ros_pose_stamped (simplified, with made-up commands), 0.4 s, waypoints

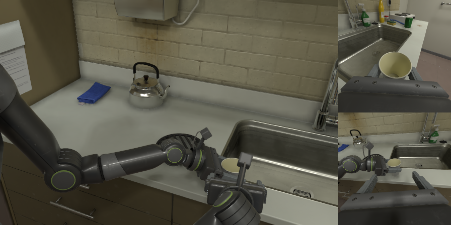R 627 -44 155, 53 75 -40, 82 -57 0, 100. L 723 74 64, 87 -32 -37, -34 -94 0, 64. Camera 255 -524 661, 34 81 -48, 93 -37 2
right_pose: {position: {x: 0.6271, y: -0.0436, z: 0.1553}, orientation: {x: -0.744, y: -0.386, z: -0.484, w: 0.252}}
right_gripper: {position: 0.1000}
left_pose: {position: {x: 0.7226, y: 0.0740, z: 0.0638}, orientation: {x: 0.816, y: -0.142, z: 0.552, w: 0.098}}
left_gripper: {position: 0.0643}

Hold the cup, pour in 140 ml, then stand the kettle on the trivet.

right_pose: {position: {x: 0.6273, y: -0.0438, z: 0.1553}, orientation: {x: -0.744, y: -0.386, z: -0.484, w: 0.252}}
left_pose: {position: {x: 0.7226, y: 0.0744, z: 0.0636}, orientation: {x: 0.816, y: -0.142, z: 0.551, w: 0.098}}
left_gripper: {position: 0.1003}
